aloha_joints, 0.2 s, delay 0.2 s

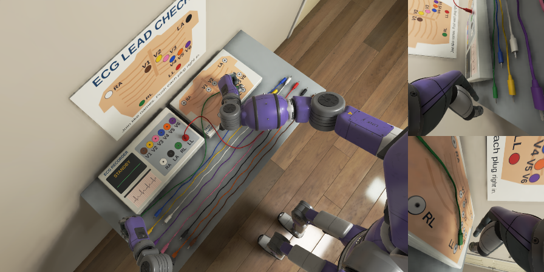R joints 85 13 -76 59 0 -95 40, 641 -215 82, -9 -79 -60, 98 -17 8, 6, tips 15 32 124, 16 62 125, 6 44 74, -10 40 66. L joints 82 71 -84 87 27 -17 4, 590 444 60, 50 50 -71, -72 69 -2, 5, tips 15 -32 124, 16 -62 125, 6 -43 74, -10 -40 66. Torso joints 451. Base. Camera 401 243 1054, 20 -21 -96, -75 -66 -1
[1.431, 1.241, -1.473, 1.519, 0.467, -0.291, 0.067, 0.06, 0.015, -0.032, 0.124, 0.016, -0.062, 0.125, 0.006, -0.043, 0.074, -0.010, -0.040, 0.066, 1.491, 0.223, -1.329, 1.037, -0.005, -1.666, 0.700, 0.06, 0.015, 0.032, 0.124, 0.016, 0.062, 0.125, 0.006, 0.044, 0.074, -0.010, 0.040, 0.066, 0.451, 0.000, 0.000, 0.000]

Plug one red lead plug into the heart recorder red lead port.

[1.430, 1.241, -1.472, 1.519, 0.465, -0.290, 0.068, 0.06, 0.015, -0.032, 0.124, 0.015, -0.061, 0.126, 0.006, -0.043, 0.074, -0.010, -0.041, 0.066, 1.500, 0.074, -1.266, 0.710, 0.008, -1.603, 0.798, 0.07, 0.015, 0.032, 0.124, 0.016, 0.062, 0.125, 0.006, 0.044, 0.074, -0.010, 0.040, 0.066, 0.451, 0.000, 0.000, 0.000]
